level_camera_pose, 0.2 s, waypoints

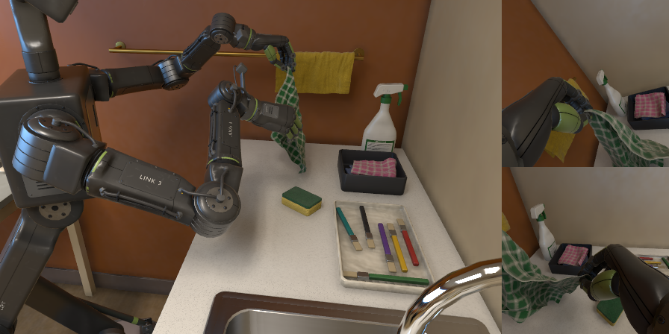R 104 377 958, 33 73 59, 94 -18 -30, 0, tips 15 46 121, 22 57 125, 4 55 124, -12 52 122, -27 54 109. L 112 248 1107, 50 86 7, -83 50 -25, 0, tips 15 -44 123, 21 -56 125, 5 -46 123, -13 -48 121, -27 -49 109. Base. Camera 1483, 0 46 89, 100 0 0
R526594489533573559594482470000t500500500i500500500m500500500r500500500l500500500 L528562527550586507417550475000t500500500i500500500m500500500r500500500l500500500 B500500500

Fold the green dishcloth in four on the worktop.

R527592489532578554595477477000t502513494i499488496m500498499l499500500 L527564529549587507416549477000t502482492i499512495m500503498
